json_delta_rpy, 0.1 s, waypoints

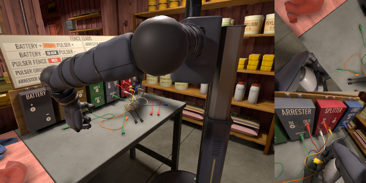R 398 -163 156, 18 35 -92, 36 -89 -27, 1, tips 17 34 106, 19 56 108, 6 44 63, -10 42 56, -22 41 51. L 406 354 194, -27 -83 -48, -28 -41 87, 17, tips 17 -25 107, 17 -69 108, 7 -44 75, -10 -41 66, -21 -39 59. Base. Camera 89 818 471, 26 -91 -31, -96 -27 -2

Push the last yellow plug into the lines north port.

{"right": {"position": {"x": -30.1, "y": -49.0, "z": 2.8}, "rotation": {"roll": 1.6, "pitch": 5.8, "yaw": -10.9}, "grip": 0.00, "thumb": {"thumb_x": 2.9, "thumb_y": 20.9, "thumb_z": -13.3}, "index": {"index_x": 4.1, "index_y": -20.6, "index_z": -14.2}, "middle": {"middle_x": 0.0, "middle_y": 0.0, "middle_z": -0.1}, "ring": {"ring_x": -0.2, "ring_y": 0.2, "ring_z": -0.2}, "little": {"little_x": 0.4, "little_y": 0.0, "little_z": -0.1}}, "left": {"position": {"x": -0.9, "y": 0.4, "z": -0.8}, "rotation": {"roll": 0.1, "pitch": 0.0, "yaw": 0.0}, "thumb": {"thumb_x": 0.0, "thumb_y": -0.2, "thumb_z": 0.0}, "index": {"index_x": -0.2, "index_y": 0.1, "index_z": 0.0}, "middle": {"middle_x": 0.0, "middle_y": 0.0, "middle_z": 0.1}, "ring": {"ring_x": 0.0, "ring_y": 0.0, "ring_z": 0.2}, "little": {"little_x": -0.3, "little_y": -0.1, "little_z": -0.5}}}
